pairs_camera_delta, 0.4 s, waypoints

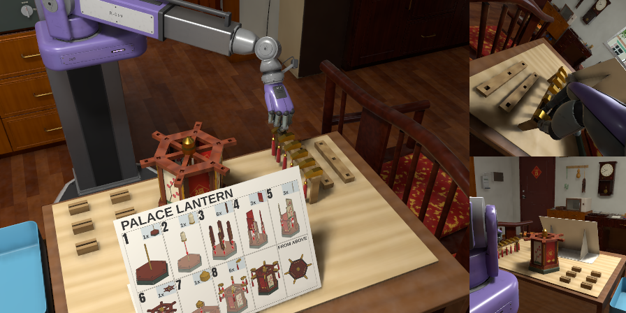R 137 -89 1484, -7 75 66, 37 64 -68, 9, tips 16 36 124, 23 60 122, 4 59 121, -9 31 78, -18 32 70. Base. Camera 1803, -1 -77 -64

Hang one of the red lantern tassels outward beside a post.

position x=-7 y=-27 z=-20 rotation rx=+0.0 ry=+0.8 rz=+0.7 grip=-9 thumb thumb_x=+1 thumb_y=+19 thumb_z=-7 index index_x=-2 index_y=-9 index_z=-3 middle middle_x=+0 middle_y=-8 middle_z=-4 ring ring_x=+0 ring_y=+0 ring_z=+0 little little_x=+0 little_y=+1 little_z=+1 | base forward=+0 left=+0 turn_left=+0.0
